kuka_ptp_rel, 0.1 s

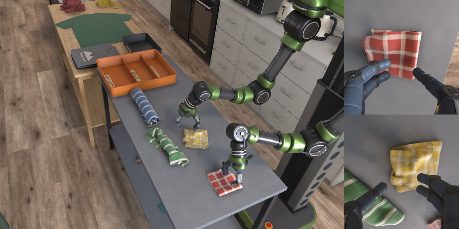R joints 4 14 95 -10 -77 -159, 590 -269 82, -9 9 -99, -90 43 12, 51, tips 0 -34 146, 12 35 147, -12 33 147. L joints -23 19 86 -38 -110 -81, 560 79 72, 6 -8 -100, 7 99 -7, 38, tips 0 28 146, 12 -27 147, -12 -27 147. Torso joints 688. Base. Camera 1160 633 1083, -35 -67 -65, -91 42 5

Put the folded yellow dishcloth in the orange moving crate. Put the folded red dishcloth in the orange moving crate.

R: PTP_REL {A1 -0.16, A2 0.30, A3 -1.17, A4 -0.44, A5 0.29, A6 0.32}
R: GRIP(41.8)
R: SET_thumb({thumb_x 0.0, thumb_y 1.5, thumb_z 0.0})
R: SET_index({index_x 0.0, index_y -1.4, index_z 0.0})
R: SET_middle({middle_x 0.0, middle_y -1.4, middle_z 0.0})
L: PTP_REL {A1 1.28, A2 0.08, A3 -0.50, A4 1.44, A5 0.31, A6 -1.15}
L: GRIP(36.6)
